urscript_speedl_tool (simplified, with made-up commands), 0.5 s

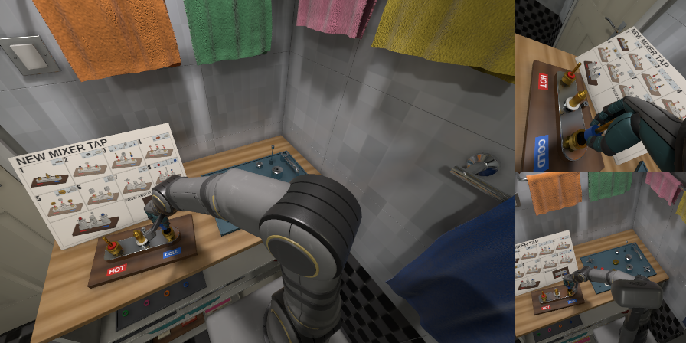R -272 519 324, 0 100 0, -84 0 54, 12, tips 12 26 104, 21 51 106, 5 51 105. Base. Camera 624, 0 69 72, 100 0 0

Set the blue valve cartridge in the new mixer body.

speedl(in_tool([-0.001, -0.001, 0.017, 0.00, 0.00, 0.00]), a=5)
rq_move(253)
set_thumb([0.000, 0.000, 0.000])
set_index([0.000, 0.000, 0.000])
set_middle([0.000, 0.000, 0.000])
set_base([0.000, 0.000, 0.000])
